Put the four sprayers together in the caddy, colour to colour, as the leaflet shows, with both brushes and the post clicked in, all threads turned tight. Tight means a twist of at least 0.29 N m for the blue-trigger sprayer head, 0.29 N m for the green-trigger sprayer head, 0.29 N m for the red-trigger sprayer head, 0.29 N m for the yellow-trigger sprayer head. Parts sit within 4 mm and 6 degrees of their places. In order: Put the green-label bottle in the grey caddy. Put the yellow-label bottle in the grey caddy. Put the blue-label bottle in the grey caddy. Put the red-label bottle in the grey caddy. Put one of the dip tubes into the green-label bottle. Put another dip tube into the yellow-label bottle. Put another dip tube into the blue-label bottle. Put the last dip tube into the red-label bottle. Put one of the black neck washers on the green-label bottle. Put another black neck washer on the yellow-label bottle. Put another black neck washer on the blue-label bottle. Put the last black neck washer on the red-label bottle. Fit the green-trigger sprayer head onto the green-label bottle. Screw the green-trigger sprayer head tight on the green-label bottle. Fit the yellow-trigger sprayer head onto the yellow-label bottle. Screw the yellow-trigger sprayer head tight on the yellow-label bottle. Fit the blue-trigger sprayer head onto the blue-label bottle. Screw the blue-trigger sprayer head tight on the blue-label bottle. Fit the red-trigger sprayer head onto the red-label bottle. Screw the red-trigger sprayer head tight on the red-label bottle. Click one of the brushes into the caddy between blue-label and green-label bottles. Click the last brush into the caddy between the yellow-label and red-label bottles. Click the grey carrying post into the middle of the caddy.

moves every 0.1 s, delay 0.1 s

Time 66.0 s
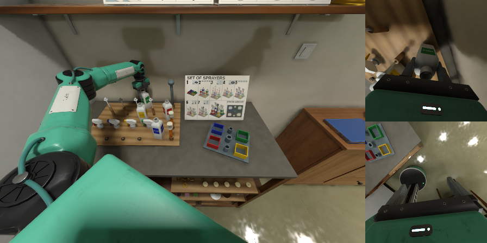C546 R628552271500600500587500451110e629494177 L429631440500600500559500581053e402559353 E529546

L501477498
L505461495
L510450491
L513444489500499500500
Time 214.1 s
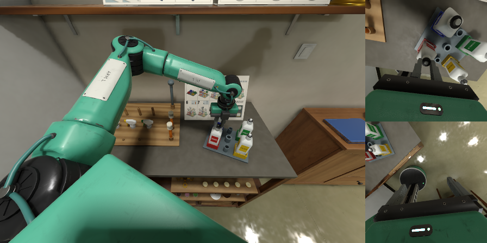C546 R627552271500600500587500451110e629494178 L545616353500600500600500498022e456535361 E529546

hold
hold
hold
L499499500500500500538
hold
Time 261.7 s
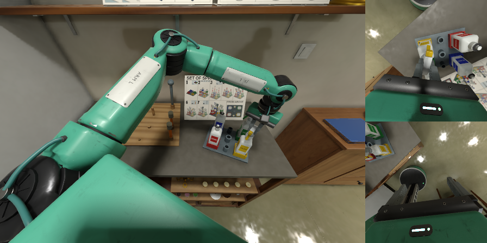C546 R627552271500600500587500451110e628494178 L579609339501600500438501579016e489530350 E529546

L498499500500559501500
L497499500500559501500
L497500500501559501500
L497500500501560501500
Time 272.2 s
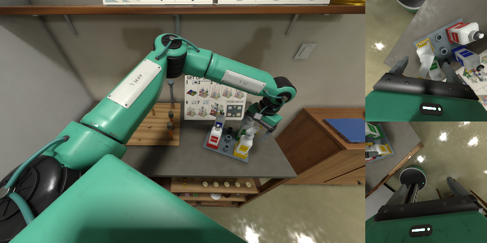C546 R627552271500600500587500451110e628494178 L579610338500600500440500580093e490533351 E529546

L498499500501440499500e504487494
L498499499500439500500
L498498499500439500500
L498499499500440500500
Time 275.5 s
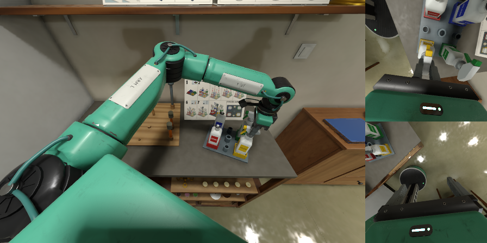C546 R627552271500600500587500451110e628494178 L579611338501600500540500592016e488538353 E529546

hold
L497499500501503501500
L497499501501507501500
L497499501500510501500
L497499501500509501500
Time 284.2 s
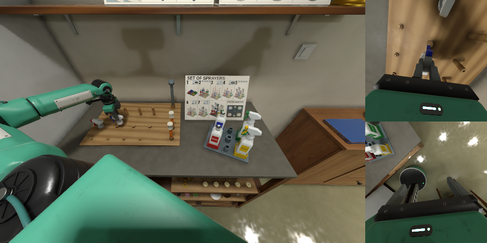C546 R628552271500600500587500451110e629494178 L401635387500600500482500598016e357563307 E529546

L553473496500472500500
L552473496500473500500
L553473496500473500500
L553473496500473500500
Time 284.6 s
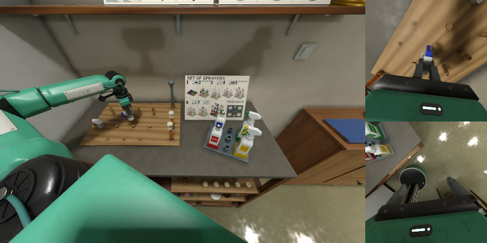C546 R628552271500600500587500451110e629494178 L423623386500600500445500584016e362559317 E529546

L553473496500473500500e524480530
L553472496500472500500
L553472496501472500500
L554474495500472500500
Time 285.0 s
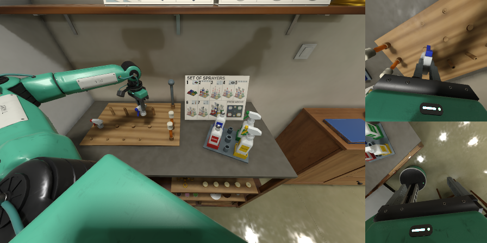C546 R628552271500600500587500451110e629494178 L445613385500600500418500557016e371551329 E529546

L554477496500472500500
L555482496500472500500
L557486496501471500500e542478529
L558490496501470499500e545479527
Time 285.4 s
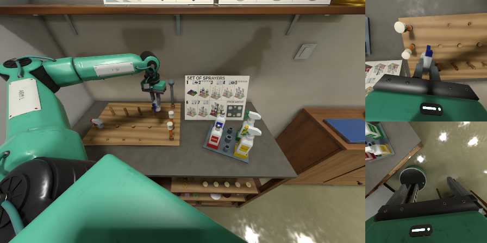C546 R628552271500600500587500451110e629494178 L468603383499600499402499520016e386543342 E529546

L559492496501469499500e547481525
L558494495500470500500e552484524
L558494496500470500500e553485521
L558494496501470499500e554487518
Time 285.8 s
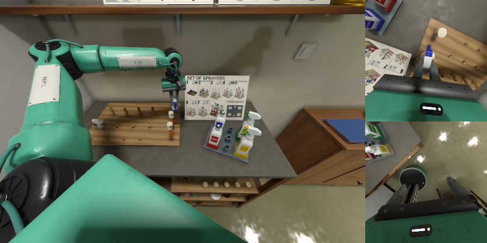C546 R628552271500600500587500451110e629494178 L492600382499600499403499476016e405535352 E529546

L558494496501470499500e554488514
L558493496501469499500
L557493496500470500500
L556494496500471500500
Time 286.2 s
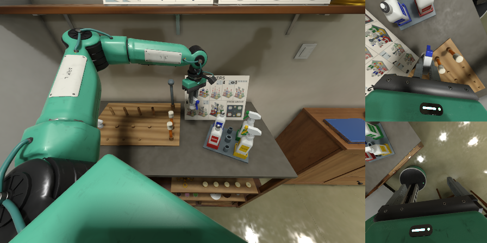C546 R627552271500600500587500451110e629494178 L517598381500600500422499437016e428529358 E529546

L553495496501473499500
L548495496501475499500
L542495496501477499500
L536496497500480499500
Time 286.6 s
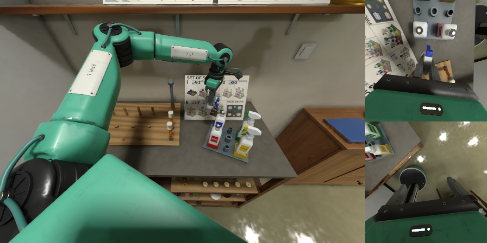C546 R627552271500600500587500451110e628494178 L539596379500600500453499412016e449527359 E529546

L532498498500483499500
L527503498500485500500
L522508498501488500500
L512512499501493500500
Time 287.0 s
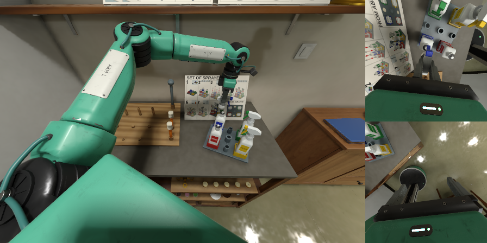C546 R627552271500600500587500451110e628494178 L554596379500600499477499403016e464527358 E529546

L503513499
L498509500
L498504500
hold
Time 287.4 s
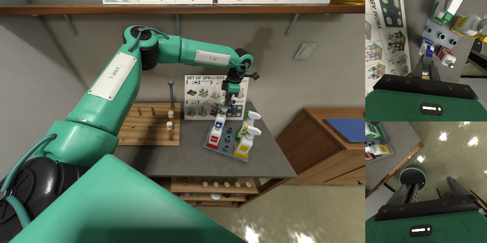C546 R627552271500600500587500451110e628494177 L557601378500600500483500401016e468529358 E529546

hold
hold
hold
hold
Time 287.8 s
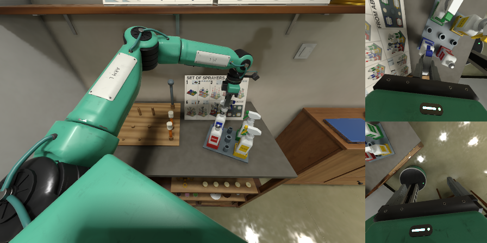C546 R627552271500600500587500451110e628494177 L557601378500600500483500401016e468529358 E529546

hold
hold
L497499500
L496499500
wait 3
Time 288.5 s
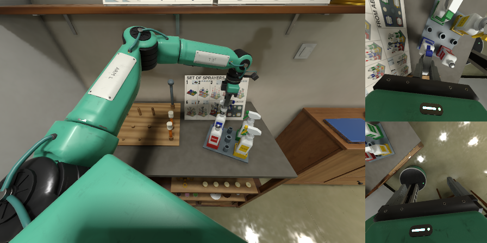C546 R627552271500600500587500451110e628494177 L556601379500600500483500401016e467529358 E529546

L497506499500493500500
L496512498500488500500
L496514499500490499500
L498511500e502504501
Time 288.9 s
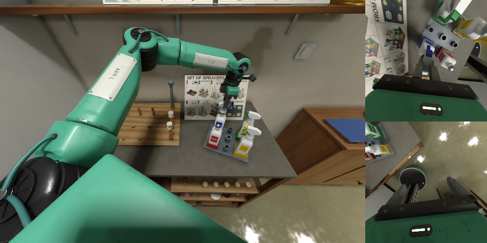C546 R627552271500600500587500451110e628494178 L556604378500600500493500400016e467530358 E529546

L498509500e504504501
L499507499e504505501
Le503505501
hold
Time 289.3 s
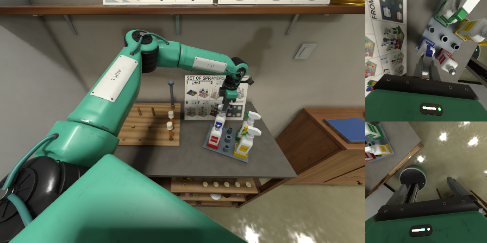C546 R627552271500600500587500451110e628494178 L556609378500600500495500400016e467532358 E529546

hold
hold
L498501499500524500500
L498501499500547500500
L498501499499558501500
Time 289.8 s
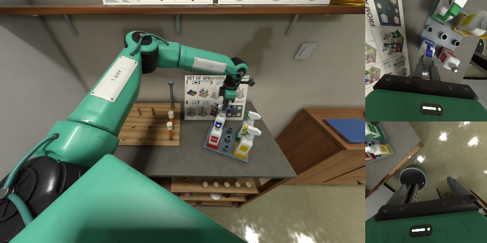C546 R627552271500600500587500451110e628494178 L556609378501600500474500404016e467532359 E529546

L498501499499558501500
L498501499499559501500e502507501
L498501499499559500500
L498501499500559500500
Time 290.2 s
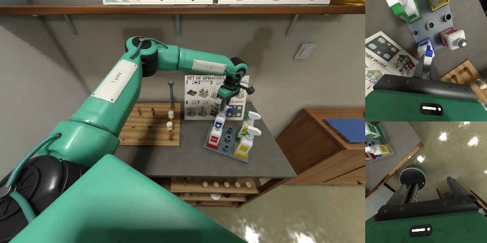C546 R627552271500600500587500451110e628494177 L556609378500600500411500455016e466536360 E529546

L498501499500559501500
L498501499499559501500
L498501499499559501500
L497501499499559501500
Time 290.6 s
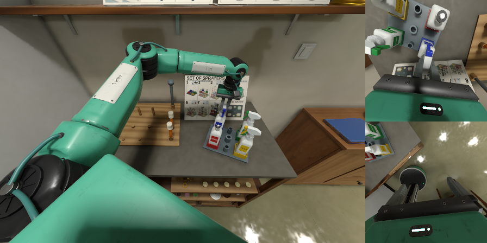C546 R627552271500600500587500451110e628494178 L556609378500600500407500537016e465539361 E529546

L497501499499558501500
L497501499500558501500e503507501
L497501499500559501500
L497501500500560501500
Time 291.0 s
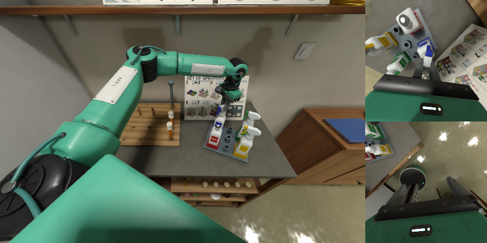C546 R627552271500600500587500451110e628494178 L556609378501600500465500594016e465542361 E529546

L497501500500559501500
L497501500500559501500e503504500
L498501500500559501500
L498501500500559501500
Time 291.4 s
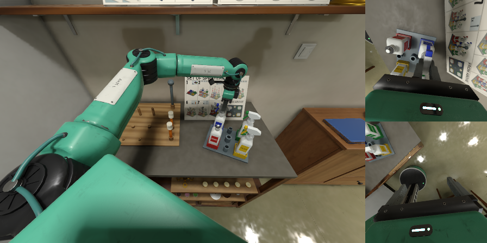C546 R627552271500600500587500451110e628494178 L556609378501600500547500589016e464544362 E529546

L498501500500560501500
L497501500500559501500
L497501500500559501500
L497501500500559500500e501502500
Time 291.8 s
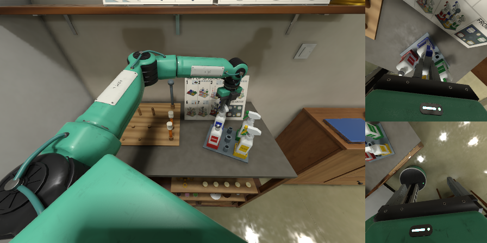C546 R627552271500600500587500451110e628494178 L556609378501600500597499524016e464546362 E529546

L498501500500560501500
L498501500500559501500
L498501500500558501500
L498501500500558500500
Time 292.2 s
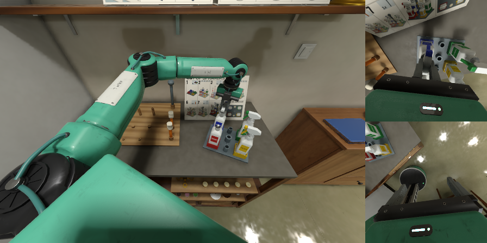C546 R627552271500600500587500451110e628494178 L556609378500600500582500443016e464547362 E529546

L498501500500555500511
L498501500500536500500
L498501500500515500500
hold
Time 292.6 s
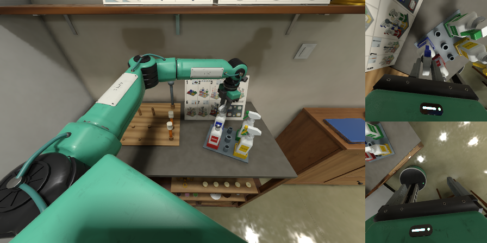C546 R627552271500600500587500451110e628494178 L556610378500600500533500406027e464549362 E529546

L499498499500496500540
L499498499500475500540
L499499499501453500540e503495499
L498499500501442500526
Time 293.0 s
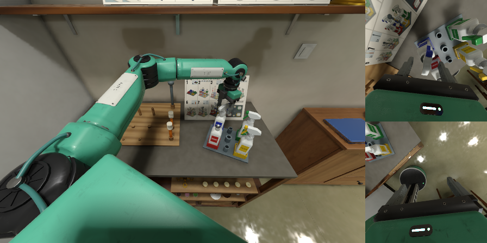C546 R627552271500600500587500451110e628494177 L556609378500600500554500416067e464549362 E529546

L499499500500440500500
L498499500500438500500
L499499499500439500500
L499499499500440500500
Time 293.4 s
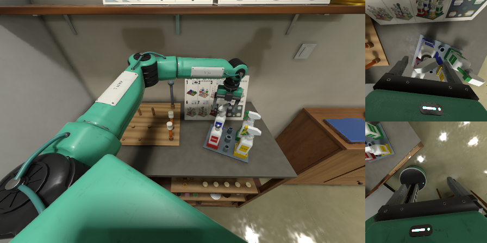C546 R627552271500600500587500451110e628494177 L556610378500600500599500487093e464547362 E529546

L498499499500440500500e502495499
L498499499501440500500
L499499499501440500500
L499499499501439499500
